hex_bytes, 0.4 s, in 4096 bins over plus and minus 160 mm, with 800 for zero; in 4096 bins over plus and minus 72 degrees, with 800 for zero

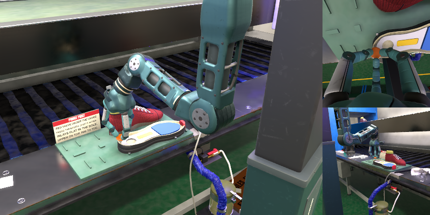R -131 522 847, -1 100 0, 100 1 -4, 19, tips 0 -17 152, 15 9 152, -16 9 152. Base. Camera 1400, 0 45 89, 100 0 0

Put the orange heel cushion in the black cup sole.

8CF9928338007FB88EF8D800800800800800800800800800800800800
